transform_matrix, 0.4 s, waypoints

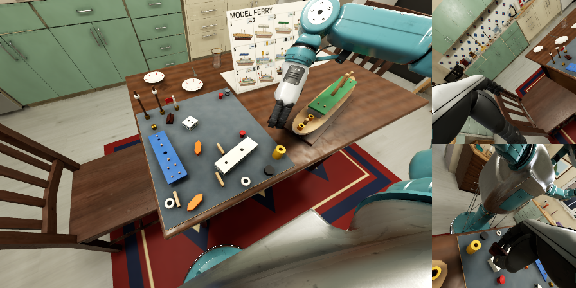R 401 -318 134, 0 1 -100, -55 83 1, 19, tips 16 31 124, 24 65 125, 7 65 125. L 417 380 400, 0 0 -100, -100 0 0, 96, tips 15 12 123, 21 -106 124, 4 -106 125. Base. Head -26 54. Camera 202 -32 440, 52 -25 -81, -43 -90 0
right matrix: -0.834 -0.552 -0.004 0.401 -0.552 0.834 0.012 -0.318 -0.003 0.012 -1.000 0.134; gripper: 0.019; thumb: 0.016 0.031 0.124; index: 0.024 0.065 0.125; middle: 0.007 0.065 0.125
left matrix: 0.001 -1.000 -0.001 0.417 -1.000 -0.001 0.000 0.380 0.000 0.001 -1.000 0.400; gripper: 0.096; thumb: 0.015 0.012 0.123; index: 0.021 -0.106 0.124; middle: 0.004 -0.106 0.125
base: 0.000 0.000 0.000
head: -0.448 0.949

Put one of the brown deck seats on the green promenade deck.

right matrix: -0.922 -0.387 -0.013 0.410 -0.387 0.922 0.007 -0.463 0.009 0.011 -1.000 0.133; gripper: 0.004; thumb: 0.017 0.045 0.120; index: 0.023 0.059 0.124; middle: 0.006 0.057 0.122
left matrix: 0.001 -1.000 -0.001 0.416 -1.000 -0.001 0.001 0.380 -0.001 0.001 -1.000 0.400
head: -0.446 0.950
